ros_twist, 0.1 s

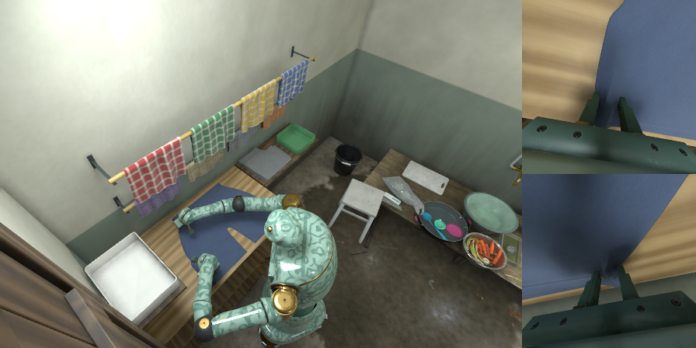R 742 -197 818, 44 -28 -85, 54 84 0, 30. L 483 90 815, 7 -6 -100, -54 -84 1, 33. Base. Camera 195 580 2275, 7 -64 -76, -99 -15 4

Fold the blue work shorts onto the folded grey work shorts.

right_twist: {linear: {x: -0.004, y: -0.014, z: -0.004}, angular: {x: 0.00, y: 0.00, z: 0.00}}
right_gripper: {position: 0.025}
left_twist: {linear: {x: -0.007, y: -0.012, z: -0.005}, angular: {x: 0.01, y: 0.02, z: 0.01}}
left_gripper: {position: 0.030}
cmd_vel: {linear: {x: 0.000, y: 0.000}, angular: {z: 0.00}}
